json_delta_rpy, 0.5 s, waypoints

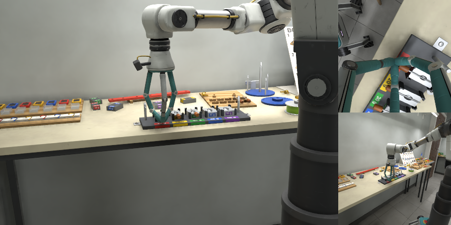R 491 -97 33, 0 0 -100, 76 -65 0, 0, tips 0 -5 199, 5 3 200, -5 3 200. Base. Camera -183 696 342, 61 -75 -27, -78 -63 -3

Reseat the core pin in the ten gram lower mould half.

{"arm": {"position": {"x": 3.7, "y": -3.4, "z": -0.4}, "thumb": {"thumb_x": 0.0, "thumb_y": 4.0, "thumb_z": -1.8}, "index": {"index_x": -6.1, "index_y": -2.4, "index_z": -2.6}, "middle": {"middle_x": 6.3, "middle_y": -3.1, "middle_z": -2.7}}, "base": {"forward": -0.1, "left": -0.1, "turn_left": 0.0}}
